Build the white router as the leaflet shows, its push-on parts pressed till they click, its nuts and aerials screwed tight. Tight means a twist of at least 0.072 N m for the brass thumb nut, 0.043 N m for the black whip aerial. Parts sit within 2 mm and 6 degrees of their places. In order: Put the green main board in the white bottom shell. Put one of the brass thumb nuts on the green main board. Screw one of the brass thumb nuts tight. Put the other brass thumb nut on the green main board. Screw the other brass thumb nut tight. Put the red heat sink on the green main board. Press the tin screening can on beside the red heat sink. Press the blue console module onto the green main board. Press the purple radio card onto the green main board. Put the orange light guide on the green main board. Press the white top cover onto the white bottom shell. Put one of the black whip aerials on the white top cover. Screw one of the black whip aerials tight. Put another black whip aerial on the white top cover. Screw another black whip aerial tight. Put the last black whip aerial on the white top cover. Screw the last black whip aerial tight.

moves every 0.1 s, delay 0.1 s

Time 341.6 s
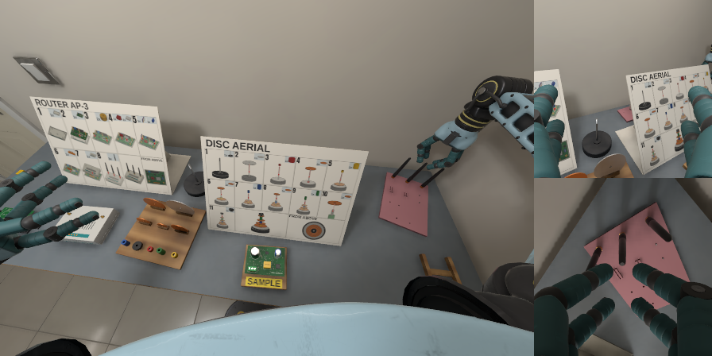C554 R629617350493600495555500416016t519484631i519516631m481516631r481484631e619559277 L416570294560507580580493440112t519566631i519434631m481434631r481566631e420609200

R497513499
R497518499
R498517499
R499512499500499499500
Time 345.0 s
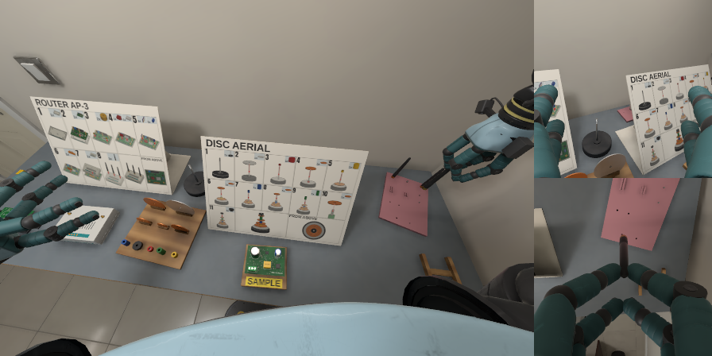C554 R607584313500600494600499490003t519492631i519511631m481507630r481494630e626544244 L416570294560507580580493440112t519566631i519434631m481434631r481566631e420610200

R478476460497481501500e497489474
R484482471498488501500e496487481
R490489482498493501500
hold
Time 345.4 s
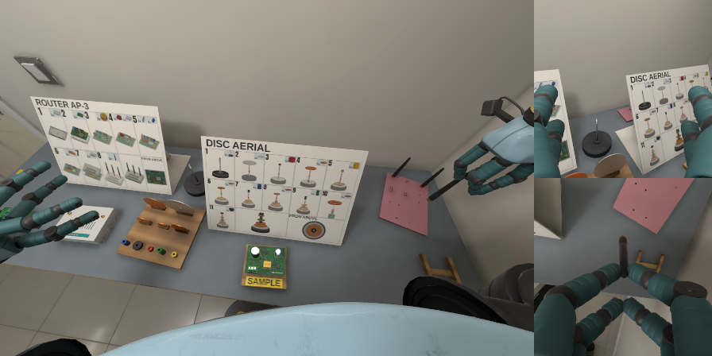C554 R601578302501600493600499507003t519492631i519511631m481507630r481494630e625540237 L416570294560507580580493440112t519566631i519434631m481434631r481566631e420610200

hold
hold
hold
hold
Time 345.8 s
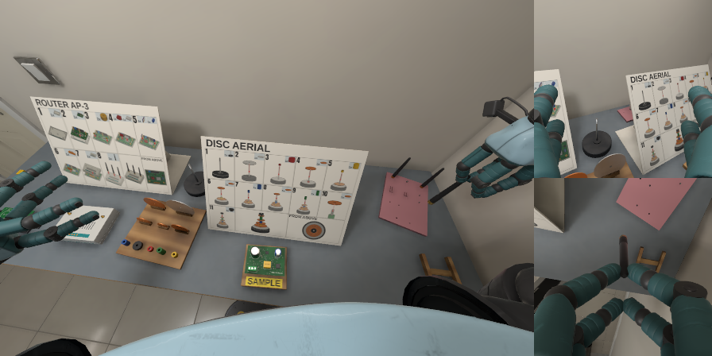C554 R600577301501600492600500508003t519492631i519511631m481507630r481494630e625540236 L416570294560507580580493440112t519566631i519434631m481434631r481566631e420610200

B500504501
B500512502
B500522503
B499530504
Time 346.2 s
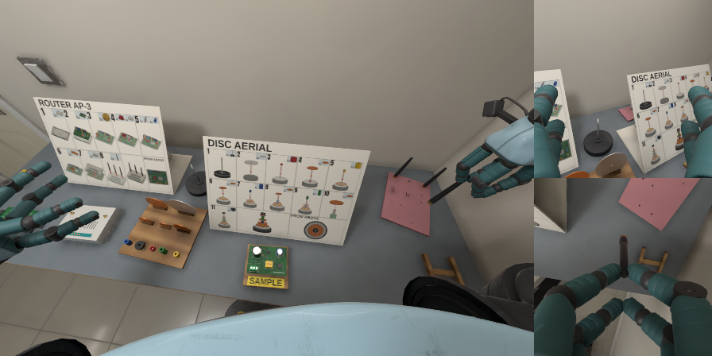C554 R600578301500600492600501508003t519492631i519511631m481507630r481494630e623540236 L415569294560508580580494440112t519566631i519434631m481434631r481566631e419610200

B499538505
B499546506
B499553508
B499558509
